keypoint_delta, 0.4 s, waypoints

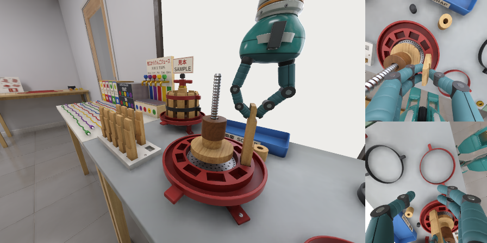R 254 38 90, 0 100 0, -88 0 -48, 44, tips 0 -31 145, 12 30 146, -12 30 147. L 143 61 238, -3 100 1, 92 4 -39, 5, tips 0 11 144, 12 -11 146, -12 -11 146. Base. Head 27 20. Camera 252, 0 34 94, 100 0 0

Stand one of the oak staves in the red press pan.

R500500500504500502496500498t500499500i500501500m500500500 L500509499495501502505501498t500471481i500525487m500524487 B500500500
